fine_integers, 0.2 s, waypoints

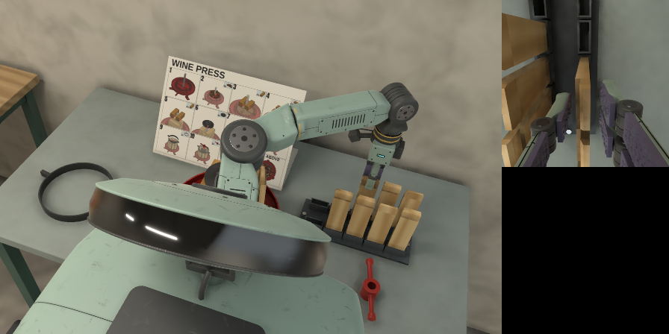R 774 -192 177, -1 0 -100, 100 -1 -1, 27. Base. Camera -132 -113 1068, 67 18 -72, 32 -95 6
77379,-19188,17743,-22343,-22033,106,2703,0,0,0

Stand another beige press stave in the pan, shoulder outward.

77344,-19197,17555,-22352,-22033,111,87,-21,5,1
